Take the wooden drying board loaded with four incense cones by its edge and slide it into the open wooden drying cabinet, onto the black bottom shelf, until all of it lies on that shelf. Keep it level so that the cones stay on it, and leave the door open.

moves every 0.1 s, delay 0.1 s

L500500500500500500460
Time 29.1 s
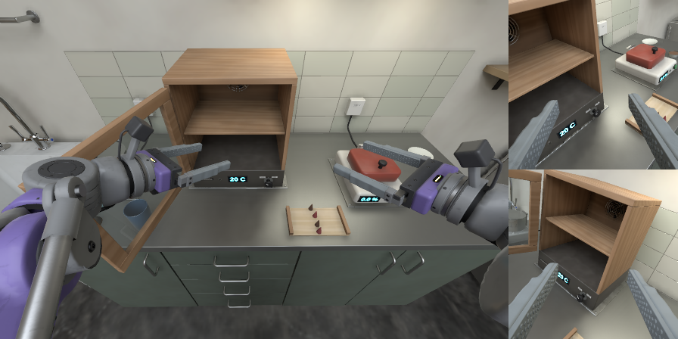C544 R545563325444521580579484559080e510563201 L476570334560535572576502435080e465560191

L501502500501500502460
L503505500504501506460
L507509500508502512466
L511515501511504518500
L515520501514505525500
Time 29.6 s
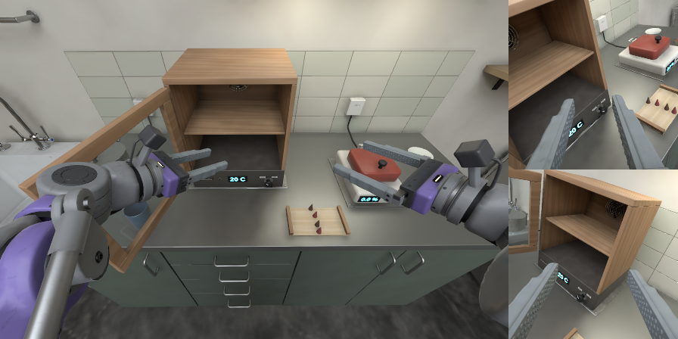C544 R545563325444521580579484559080e510563201 L478573334557537574573518434040e464561189

L518524501517506530500
L518526500517507533500
L518527500515508534500
L517524501513508532500
L515521501511507528500
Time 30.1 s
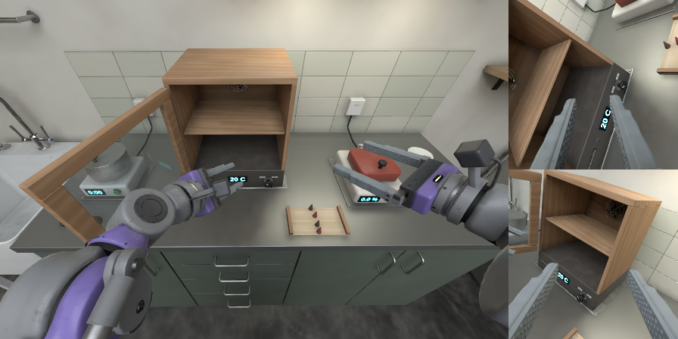C544 R545563325444521580579484559080e510563201 L488587335543544579536572441038e448563183

L514520501509507527500
L514520500508508527500
L514520501507508527500
L515521501507508529500
L516524501507510532500
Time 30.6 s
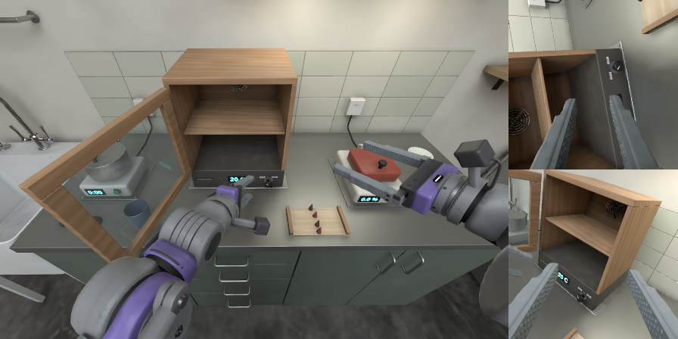C544 R545563325444521580579484559080e510563201 L496599335531549582486587453038e435563189

L517526501507512535500
L518527501505513536500
L519527501504513536500
L520528500503513536500
L522530500501514535500
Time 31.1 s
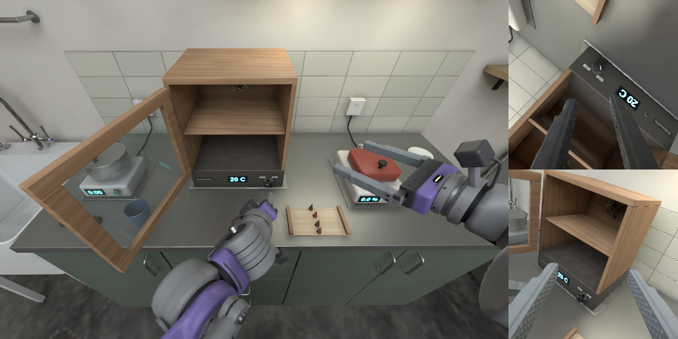C544 R545563325444521580579484559080e510563201 L506613336515555582425560473038e431559204

L525534500499515535500
L528537501498514532500
L529538501497511525500
L527536500497508518500
L523529500498506511500
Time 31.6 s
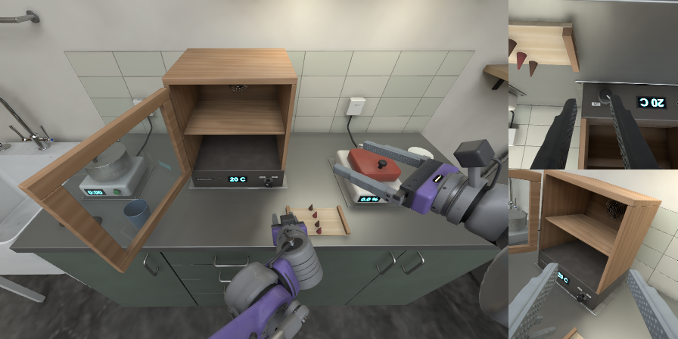C544 R545563325444521580579484559080e510563200 L521633336501560580400508495038e444555226

L518521500499503505500
L511514500
L507508500
hold
hold
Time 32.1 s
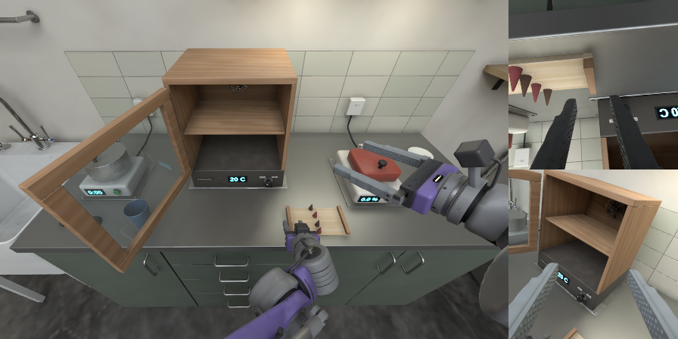C544 R545563325444521580579484559080e510563201 L528642336499561579400500499038e455556235

hold
L500504502
L500508506
L500513509
L501517511
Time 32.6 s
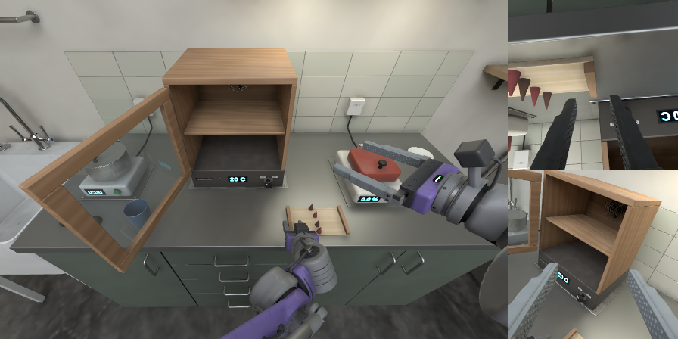C544 R545563325444521580579484559080e510563201 L528644338499561579400500499038e456556237

L501517510
L500515507
L500511504
L500507502
L500504501
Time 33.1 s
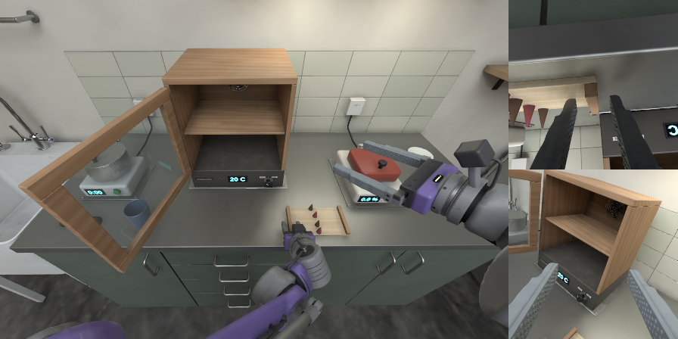C544 R545563325444521580579484559080e510563201 L528652342499561579400500499038e462558242

hold
hold
hold
L500499500500501501462
hold
L500500500500500500500
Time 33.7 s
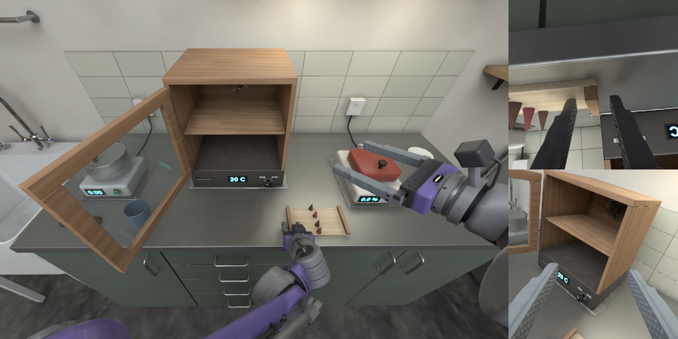C544 R545563325444521580579484559080e510563201 L528653342500561579400500500036e463558242

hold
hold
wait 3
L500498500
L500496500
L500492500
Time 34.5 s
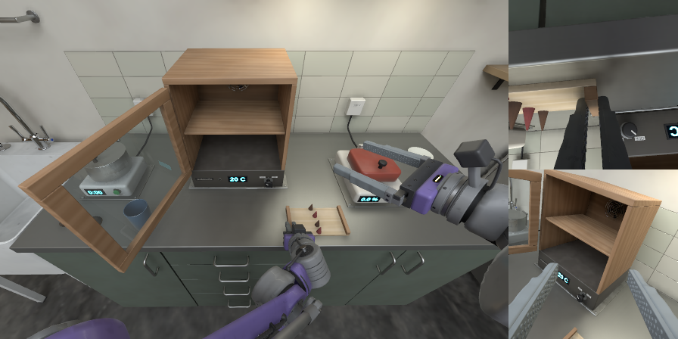C544 R545563325444521580579484559080e510563201 L528652342499561579400500500011e463558242

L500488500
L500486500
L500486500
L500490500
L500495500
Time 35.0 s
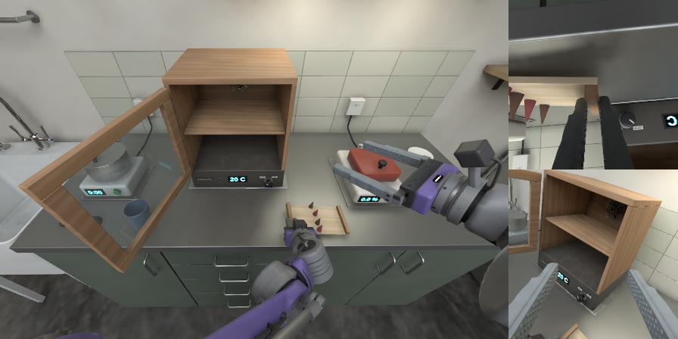C544 R545563325444521580579484559080e510563201 L528646342499562579400500499013e460557239

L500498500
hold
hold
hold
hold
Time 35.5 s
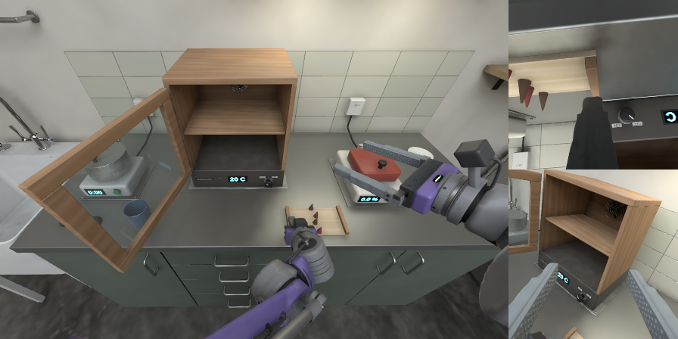C544 R545563325444521580579484559080e510563201 L528645342500561579400500500000e459556239

L500500500500500500538
hold
hold
hold
hold
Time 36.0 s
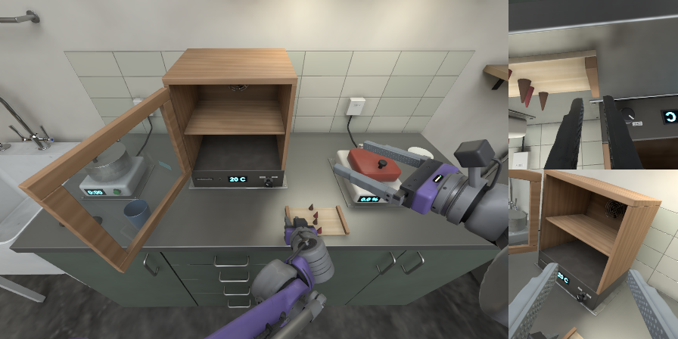C544 R545563325444521580579484559080e510563201 L528645342500561579400500500029e459556239

hold
L500501500
L499505500
L499509500
L499513500
L499516500
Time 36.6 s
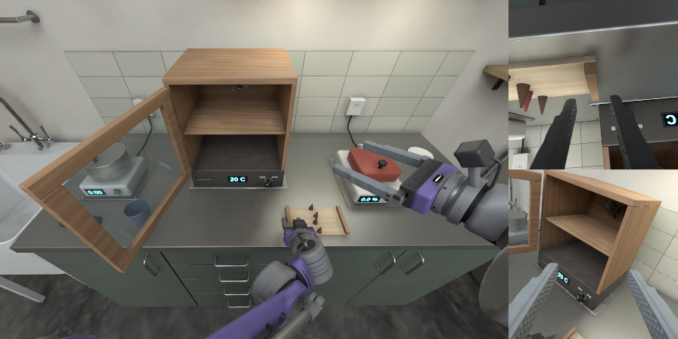C544 R545563325444521580579484559080e510563201 L528647342500561579400500500038e460557240

L499513500
L500509500
hold
L500501500
hold
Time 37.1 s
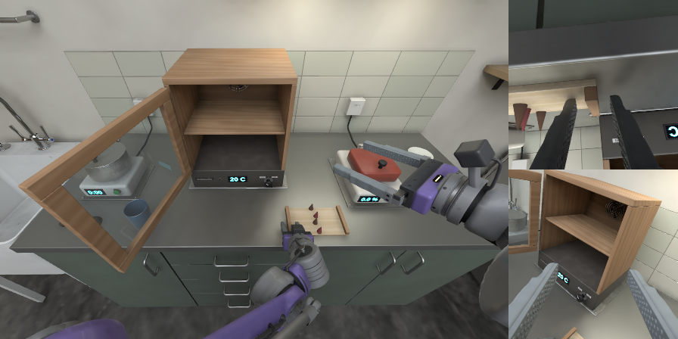C544 R545563325444521580579484559080e510563201 L528653342500561579400500500038e463558242

hold
L500500500500499500462
hold
hold
hold
hold
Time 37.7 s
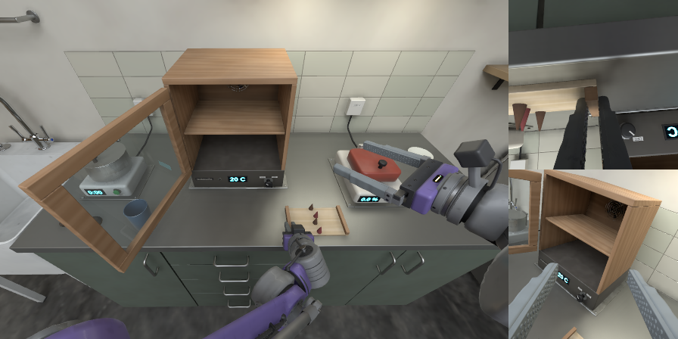C544 R545563325444521580579484559080e510563201 L528653342499561579400500499011e463558242

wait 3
L500498500
L500495500
L500491500
L500488500
L500486500
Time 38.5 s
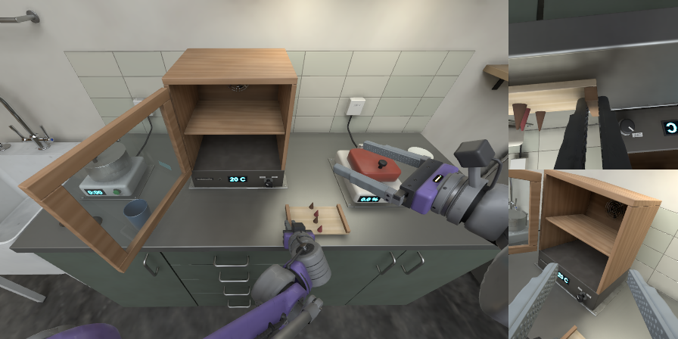C544 R545563325444521580579484559080e510563201 L528650342499562579400500499011e462557241

L500487500
L500491500
L500494500
hold
L500499500
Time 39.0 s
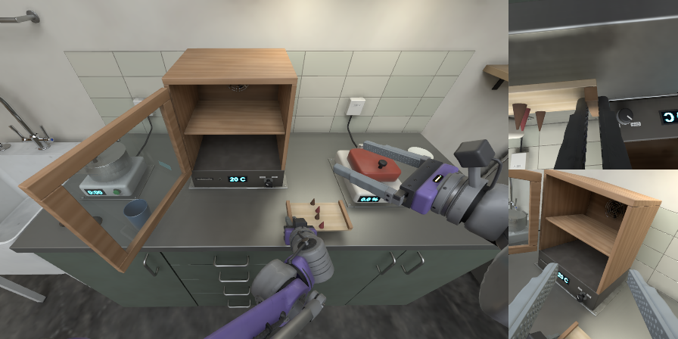C544 R545563325444521580579484559080e510563201 L528645342499561579400500499011e459557239

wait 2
L496498501
L491497503501500499500
L483494506
L475490508502500500500
L465487510
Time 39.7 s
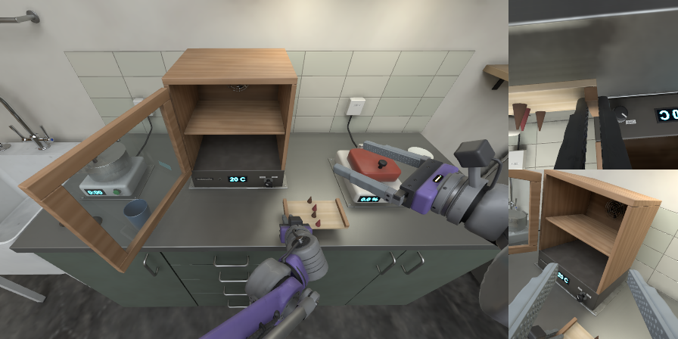C544 R545563325444521580579484559080e510563201 L524643344499561579400500499011e456556237

L458485511
L453483512
L452482512
L452481513
L451482514
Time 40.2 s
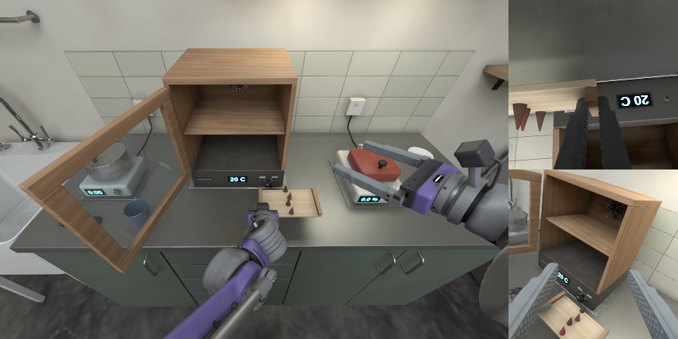C544 R545563325444521580579484559080e510563201 L501635350499560580400500499011e447555224

L452483516
L453484520
L456487526500500500500
L460490532
L465493539
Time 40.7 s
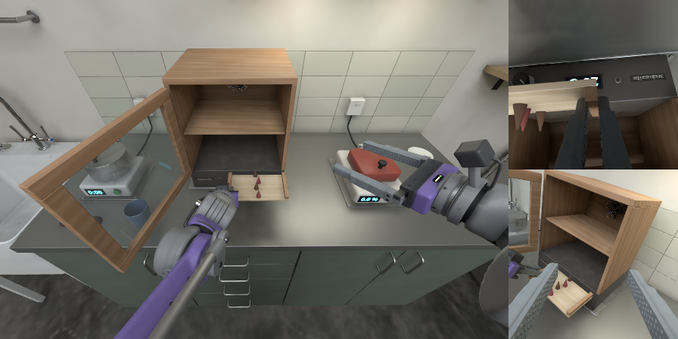C544 R545563325444521580579484559080e510563201 L475626361500560580400500499011e449555216

L471497544
L480499547
L488501547
L494503544499500500500
L498504539
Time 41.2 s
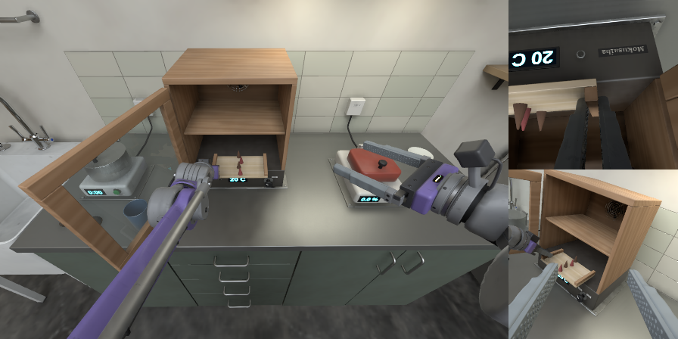C544 R545563325444521580579484559080e510563201 L461624385499560580400500499011e454556236

L500504533
L500505528
L500504523
L500503519
L500502514
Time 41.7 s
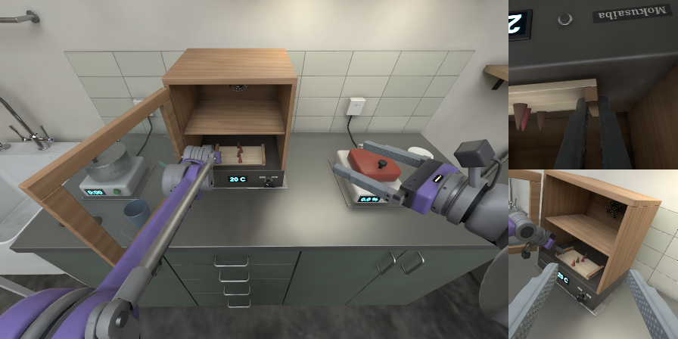C544 R545563325444521580579484559080e510563201 L460627403499561579400500499011e454561253

L500502509
L501501504
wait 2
L500500500
L500500500500500500527
hold
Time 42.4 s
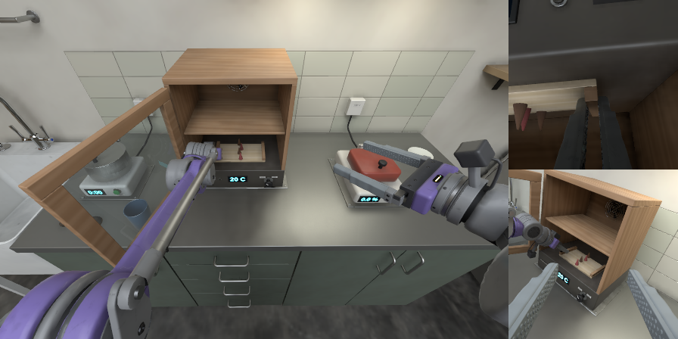C544 R545563325444521580579484559080e510563201 L460628407500561579400500499011e455563257

hold
hold
hold
hold
L500500499
L500499495
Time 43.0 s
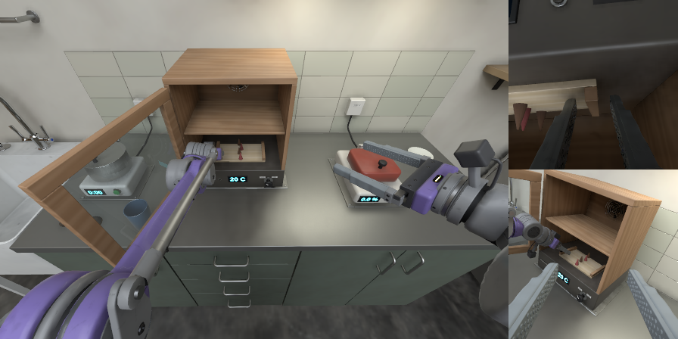C544 R545563325444521580579484559080e510563201 L460628407500561579400500499038e455563257

L500497490
L500494480
L500492470
L501490462
L501489458
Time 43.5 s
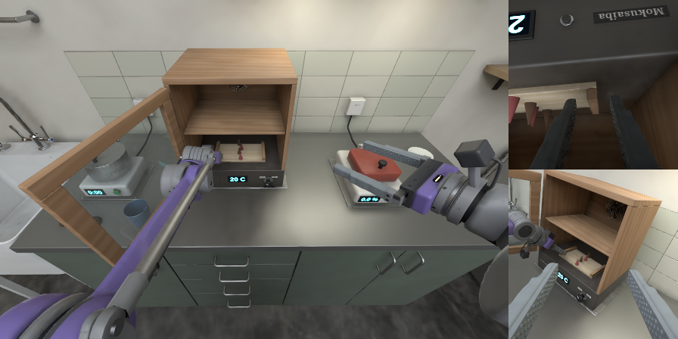C544 R545563325444521580579484559080e510563200 L460625398500561579400500499038e454559249

L500489457
L500489459
L500490464
L500493471
L500496480
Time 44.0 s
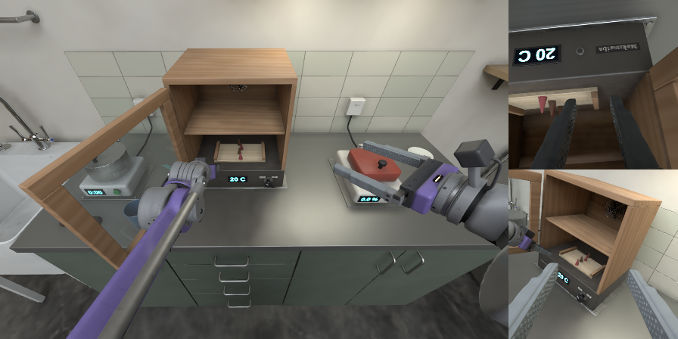C544 R545563325444521580579484559080e510563201 L460619376500561579400500499038e453555226

L501497489
L501498495
hold
hold
hold
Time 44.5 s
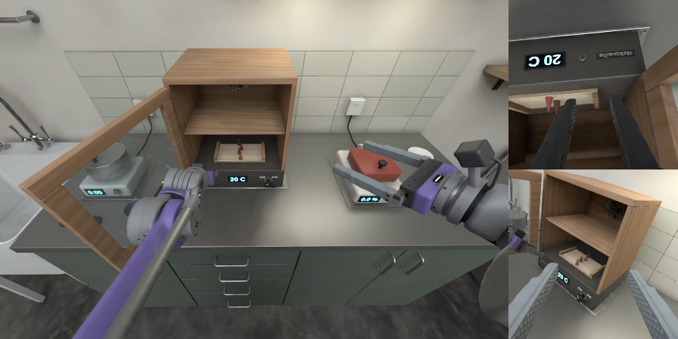C544 R545563325444521580579484559080e510563201 L460618370500561579400500499038e452554220

hold
hold
hold
hold
hold
